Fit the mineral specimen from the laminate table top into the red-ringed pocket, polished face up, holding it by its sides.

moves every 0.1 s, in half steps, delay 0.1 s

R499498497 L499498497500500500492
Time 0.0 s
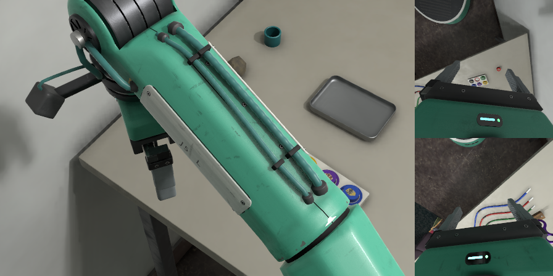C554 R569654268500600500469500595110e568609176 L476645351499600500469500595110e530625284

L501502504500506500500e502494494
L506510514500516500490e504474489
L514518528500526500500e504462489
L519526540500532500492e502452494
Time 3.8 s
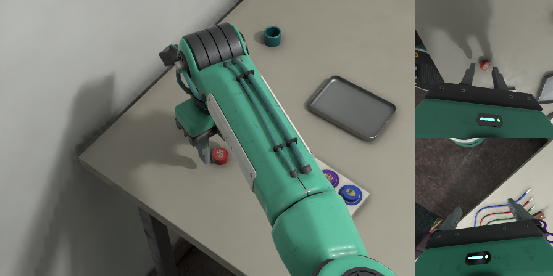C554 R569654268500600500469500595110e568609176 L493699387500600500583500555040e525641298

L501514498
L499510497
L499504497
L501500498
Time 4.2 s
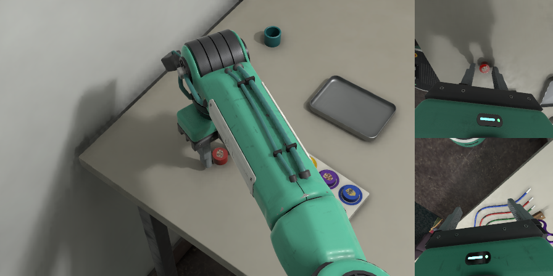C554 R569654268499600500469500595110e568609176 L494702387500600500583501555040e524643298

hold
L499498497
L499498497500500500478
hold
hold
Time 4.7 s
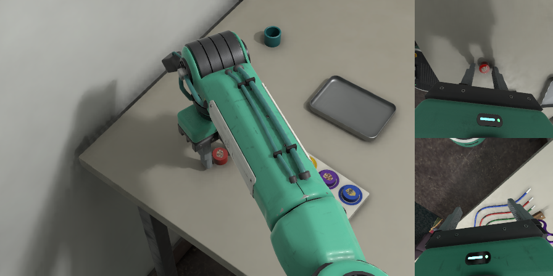C554 R569654268499600500469500595110e568609176 L494702387500600500583501555040e524643298

hold
L498494499
L499482497501500498492
L502470494
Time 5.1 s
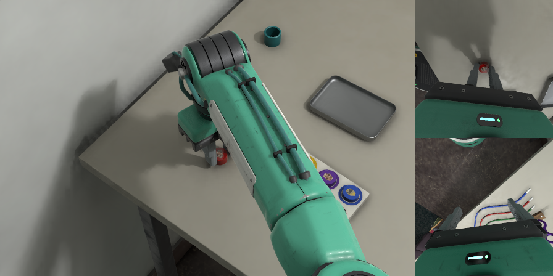C554 R569654268499600500469500595110e568609176 L494702387500600500583501555024e524643298

L517462487
L533460477
L554468463e517474455
L569480455
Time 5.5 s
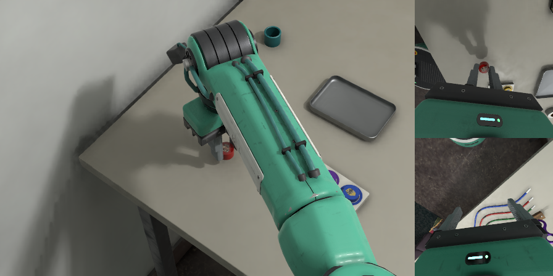C554 R569654268500600500469500595110e568609176 L498695384500600500584500555024e526639295

L575488450
L575494450
L572500454500500500500
L564504458
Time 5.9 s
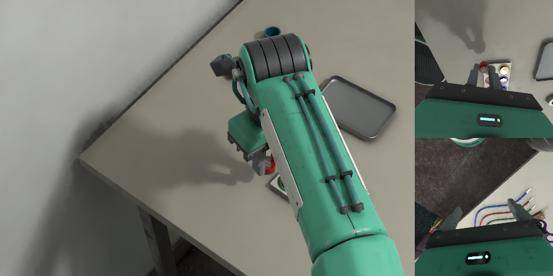C554 R569654268499600500469500595110e568609176 L514693374500600500583500555024e529636282

L551508464
L538514474
L522518484e500502487
R498498499 L509516492
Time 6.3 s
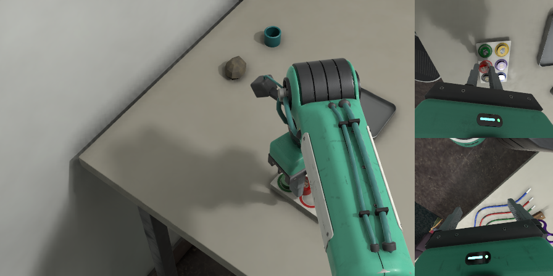C554 R569654268499600500469500595110e568609176 L527695367500600500583500555024e530636273

L503510497
L499506497
hold
L498498499
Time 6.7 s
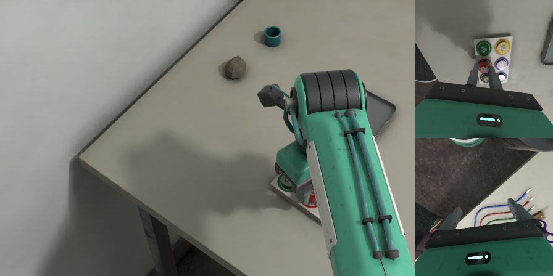C554 R569654268499600500469500595110e568609176 L528698366500600500583500555024e530637272

hold
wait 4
L500498500
L502500501
L502502501
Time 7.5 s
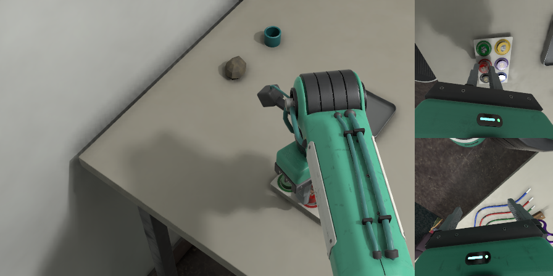C554 R569654268499600500469500595110e568609176 L528698366500600500583500555024e530637273

L501506498
L499508497
L499508497
L498506499
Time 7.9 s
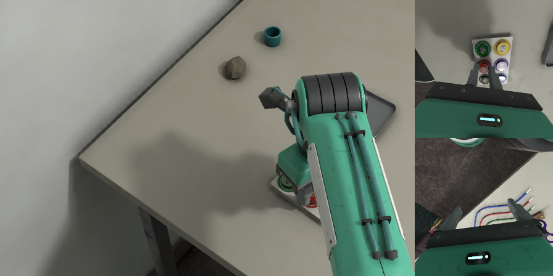C554 R569654268499600500469500595110e568609176 L529700367500600500583500555024e529638273

L498506499
L498504499
hold
L499498497
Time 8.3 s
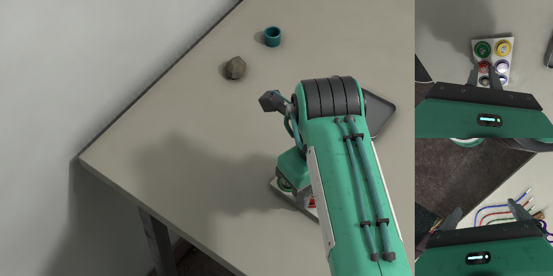C554 R569654268499600500469500595110e568609176 L528701367500600500583500555024e529639273

hold
hold
L498496499500500500510
L498496499500500500507
L500494500
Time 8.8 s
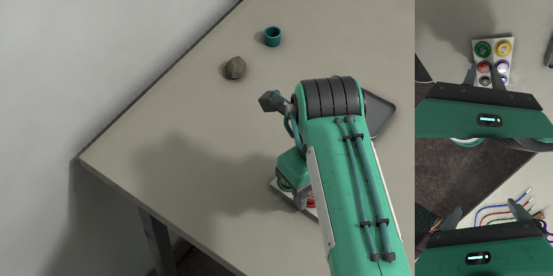C554 R569654268499600500469500595110e568609176 L528701367500600500583500555033e529639273

L501484498
L498468499
L496450501
L492438504500500500529
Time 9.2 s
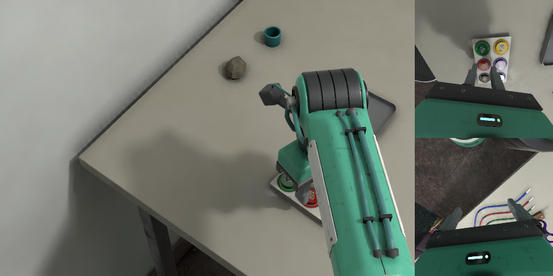C554 R569654268499600500469500595110e568609176 L528697367500600500583500555031e530637273

L491430510e505466510
L489428515e503474516
L489442513e501488517
L490464511
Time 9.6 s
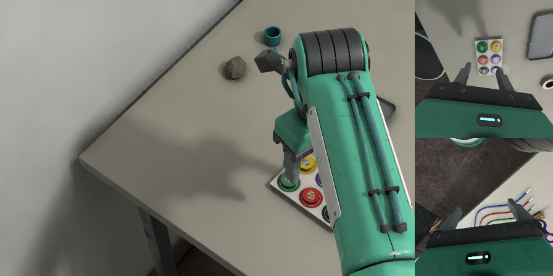C554 R569654268499600500469500595110e568609176 L527682369500600500583500555060e531631275

L494482506
hold
L499496497
hold
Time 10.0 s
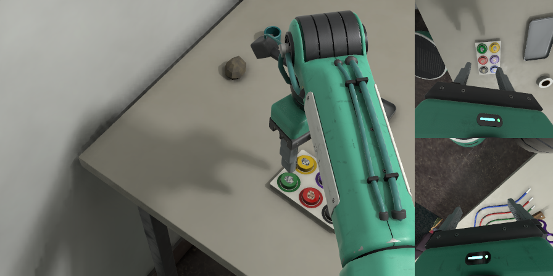C554 R569654268499600500469500595110e568609176 L526679371500600500583500555060e531630277

hold
hold
hold
hold
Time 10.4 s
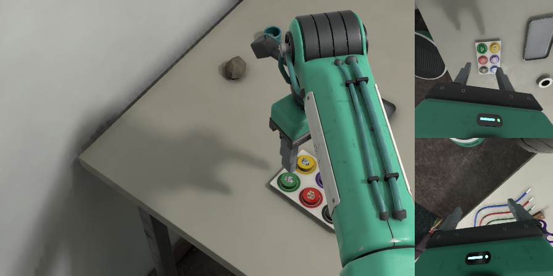C554 R569654268499600500469500595110e568609176 L526679371500600500583500555060e531629277

hold
hold
hold
